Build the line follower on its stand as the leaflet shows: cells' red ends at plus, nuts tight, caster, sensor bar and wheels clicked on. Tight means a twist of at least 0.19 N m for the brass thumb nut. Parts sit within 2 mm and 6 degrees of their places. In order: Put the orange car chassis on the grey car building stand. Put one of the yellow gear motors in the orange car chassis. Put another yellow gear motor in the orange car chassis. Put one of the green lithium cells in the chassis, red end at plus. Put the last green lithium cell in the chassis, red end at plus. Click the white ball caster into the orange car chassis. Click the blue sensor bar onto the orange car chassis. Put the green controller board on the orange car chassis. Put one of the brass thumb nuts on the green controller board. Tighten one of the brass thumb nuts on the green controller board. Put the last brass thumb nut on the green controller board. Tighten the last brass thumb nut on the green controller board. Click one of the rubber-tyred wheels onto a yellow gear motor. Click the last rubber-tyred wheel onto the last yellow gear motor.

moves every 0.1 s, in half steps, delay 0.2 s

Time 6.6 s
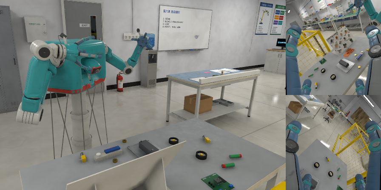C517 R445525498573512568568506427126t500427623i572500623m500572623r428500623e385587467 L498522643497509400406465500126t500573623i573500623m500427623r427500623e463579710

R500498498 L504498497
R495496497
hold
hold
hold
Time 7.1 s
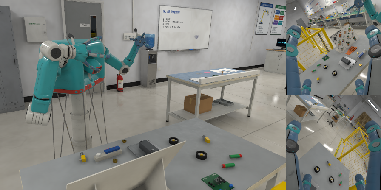C517 R449526500570512571570506429126t500427623i572500623m500572623r428500623e389587466 L496522646501509400406465496126t500573623i573500623m500427623r427500623e460579711

hold
hold
hold
L498496500
L500498500 B500500500
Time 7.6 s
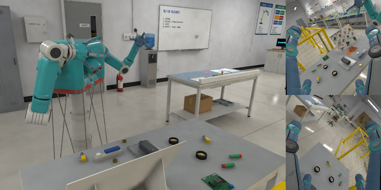C517 R449526500570512571570506429126t500427623i572500623m500572623r428500623e389587466 L496522646501509400406465496126t500573623i573500623m500427623r427500623e460579711

R498496502502500500500
R497492505506498501500
R498484511513496503500e499496496
R499476516520492506500e496492493
R496470521526488509500e496492493 L498496500
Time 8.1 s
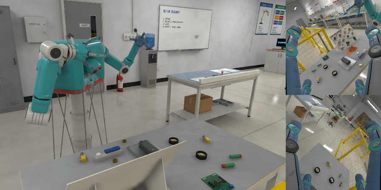C517 R448525501569510572571508430126t500427623i572500623m500572623r428500623e389587466 L497522646501509400406465496126t500573623i573500623m500427623r427500623e460579711

R495464524533486514500e499492494
R493456526542484518500e498490492
R493448528549480521500e496490491
R493444526554476526500e496488491
R494440522560474533500e498486490
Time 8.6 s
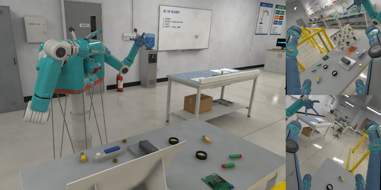C517 R447515507559495580576537447126t500427623i572500623m500572623r428500623e388585464 L497522646501509400406465496126t500573623i573500623m500427623r427500623e460579711

R497436515565470540500e498486488
R502432508571466547500e495486487
R508432498576462552500e496482489
R518436486582460559500e494482489
R530444476585458564500e493482487
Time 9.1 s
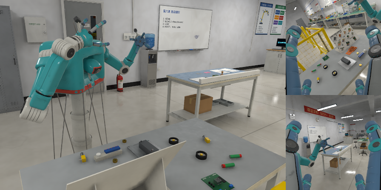C517 R447498511544463582561579503126t500427623i572500623m500572623r428500623e387580460 L497522646501509400406465496126t500573623i573500623m500427623r427500623e460579711

R544454466587456568500
R560466455591456573500
R573484448595458576500
R584506442597460576500
R591530438600464577500
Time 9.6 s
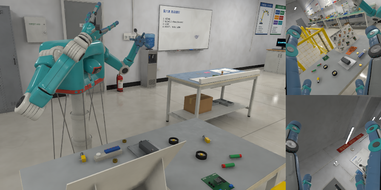C517 R459486502550434555492560579126t500427623i572500623m500572623r428500623e386573456 L497522646501509400407465496126t500573623i573500623m500427623r427500623e460579711

R595556437600470577500e491474487
R594582440602478577500e491472487
R584604442603486575500e491472487
R571624447598496572500e491472487
R553638452594506570500e494474489
